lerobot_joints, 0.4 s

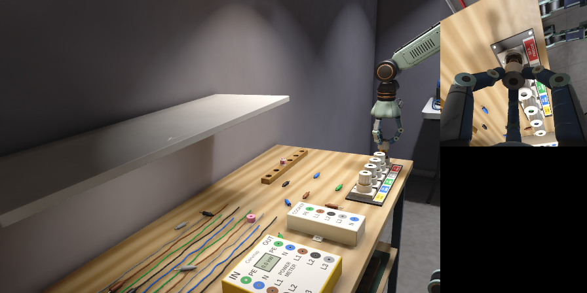R joints 4 -5 118 1 56 -135, 348 -28 115, 1 -1 -100, -64 77 -1, 30, tips 0 -23 146, 20 11 146, -20 11 146. Torso joints 164. Base. Camera 100 1254 514, 59 -75 -30, -80 -60 -9
{"j1.pos": 4.4, "j2.pos": -5.0, "j3.pos": 117.9, "j4.pos": 0.6, "j5.pos": 55.7, "j6.pos": -134.6, "grip.pos": 21, "thumb_x.pos": 0.0, "thumb_y.pos": -23.2, "thumb_z.pos": 146.1, "index_x.pos": 20.0, "index_y.pos": 11.3, "index_z.pos": 145.5, "middle_x.pos": -20.0, "middle_y.pos": 11.2, "middle_z.pos": 146.0, "t1.pos": 163.7, "forward.pos": 0.0, "left.pos": 0.0, "turn_left.pos": 0.0}

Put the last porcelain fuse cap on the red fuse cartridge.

{"j1.pos": 4.3, "j2.pos": -4.3, "j3.pos": 118.9, "j4.pos": 0.6, "j5.pos": 53.9, "j6.pos": -134.6, "grip.pos": 10, "thumb_x.pos": 0.0, "thumb_y.pos": -9.9, "thumb_z.pos": 140.9, "index_x.pos": 5.9, "index_y.pos": 3.2, "index_z.pos": 138.5, "middle_x.pos": -4.5, "middle_y.pos": 1.1, "middle_z.pos": 138.5, "t1.pos": 163.7, "forward.pos": -0.1, "left.pos": 0.0, "turn_left.pos": 0.0}
